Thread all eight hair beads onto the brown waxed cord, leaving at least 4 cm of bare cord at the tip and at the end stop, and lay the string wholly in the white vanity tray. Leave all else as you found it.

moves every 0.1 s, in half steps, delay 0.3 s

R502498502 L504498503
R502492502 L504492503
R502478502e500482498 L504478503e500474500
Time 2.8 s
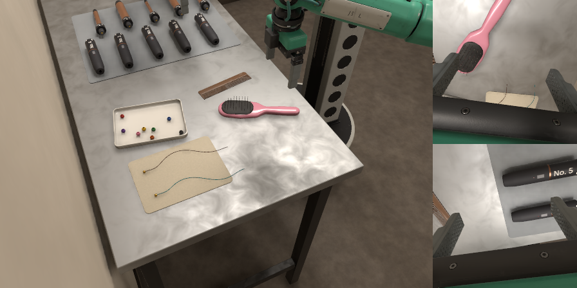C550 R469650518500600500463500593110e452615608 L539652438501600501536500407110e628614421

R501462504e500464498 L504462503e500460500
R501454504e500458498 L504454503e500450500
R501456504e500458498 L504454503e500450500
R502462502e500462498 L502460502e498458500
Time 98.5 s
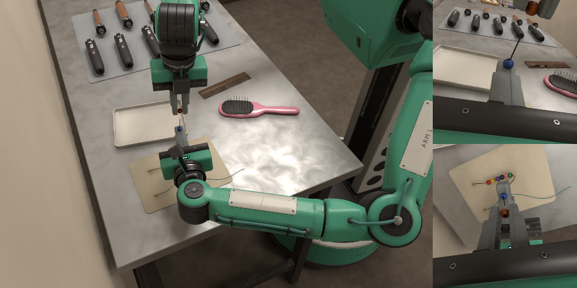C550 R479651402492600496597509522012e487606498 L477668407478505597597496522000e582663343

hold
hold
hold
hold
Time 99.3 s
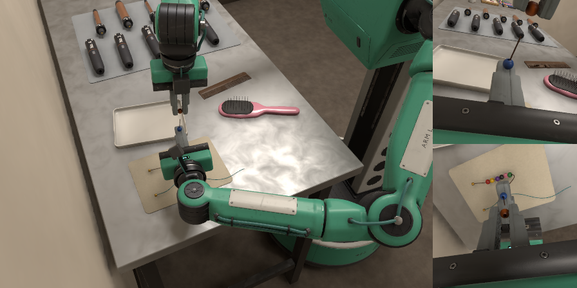C550 R479651402492600496597509522012e487606497 L477668407478505597597496522000e582663343

hold
hold
hold
hold
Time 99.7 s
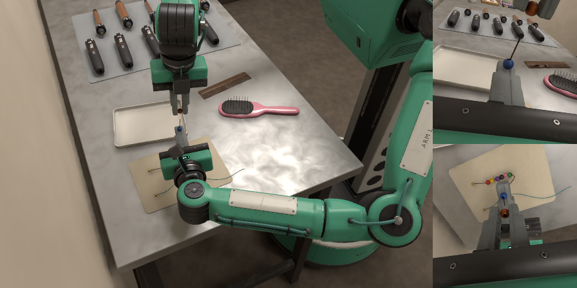C550 R479651402492600496597509522012e487606497 L477668407478505597597496522000e582663343

hold
hold
hold
hold
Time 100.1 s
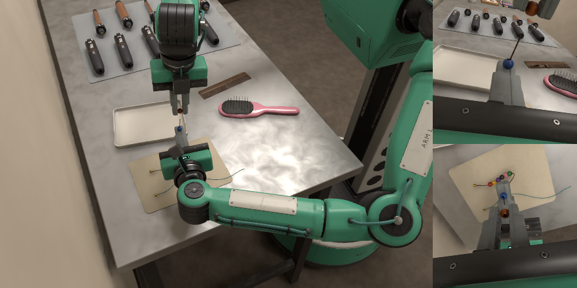C550 R479651402492600496597509522012e487606497 L477668407478505597597496522000e582663343

hold
hold
hold
R500510502
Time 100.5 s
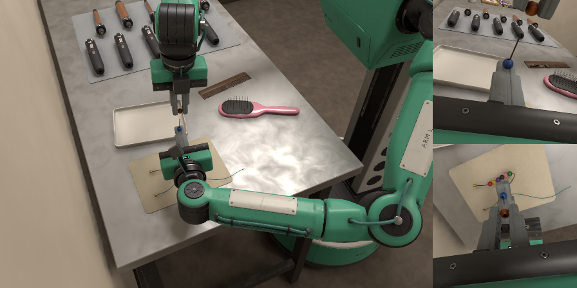C550 R479651402492600496597509522012e487606497 L477668407478505597597496522000e582663343

R500522500
R500520500
R500512502
R499508506
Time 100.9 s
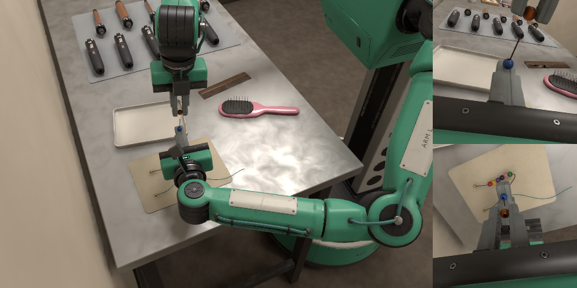C550 R479653402492600496597509522012e487607497 L477668407478505597597496522000e582663343

R501508506
R499512504
R500516500
R498520500
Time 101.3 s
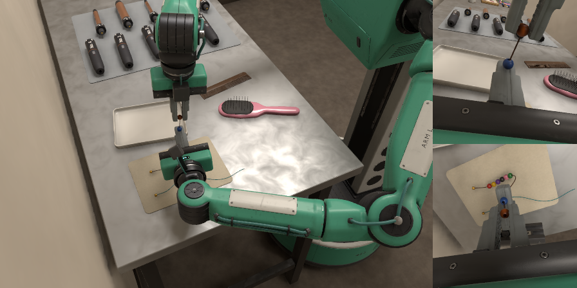C550 R478656402492600496597509522012e487609497 L477668407478505597597496522000e582663343

R498522500
R500514502
hold
hold
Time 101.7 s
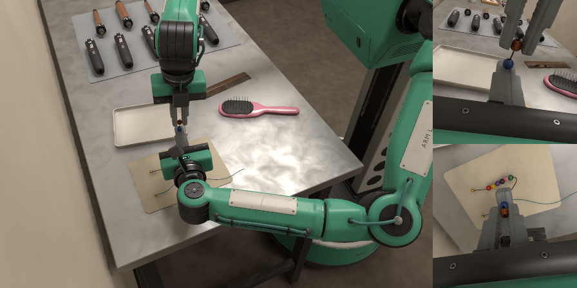C550 R478660402492600496597509522012e487611497 L477668407478505597597496522000e582663343

hold
hold
hold
R502498502500500500511
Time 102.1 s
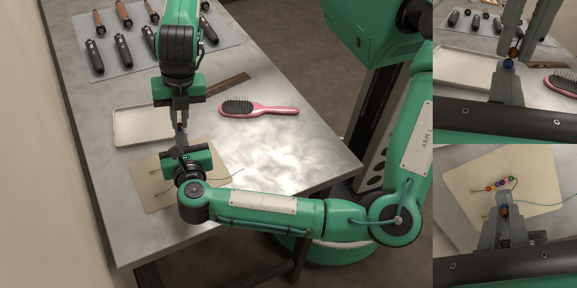C550 R478662402492600496597509522012e487612497 L477668407478505597597496522000e582663343

hold
hold
hold
R501496504
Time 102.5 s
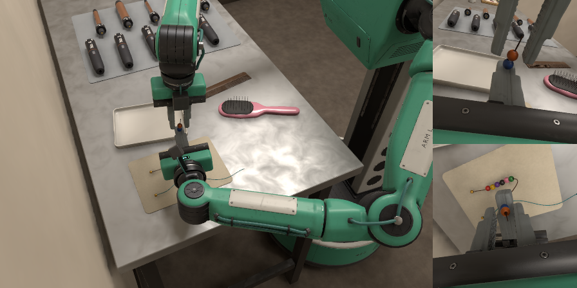C550 R478662402492600496597509522023e487612497 L477668407478505597597496522000e582663343

R503488505
R503482505
R504486503
hold
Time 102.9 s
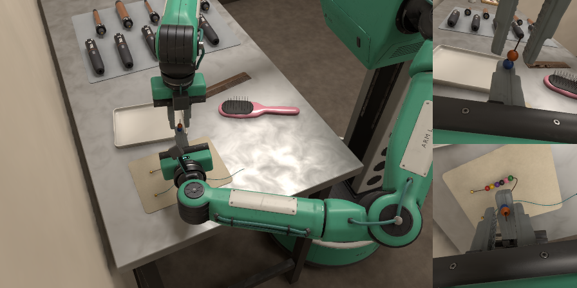C550 R478661402492600496597509522023e487612497 L477668407478505597597496522000e582663343

hold
R502498502498500502478
hold
R501498504500500500500
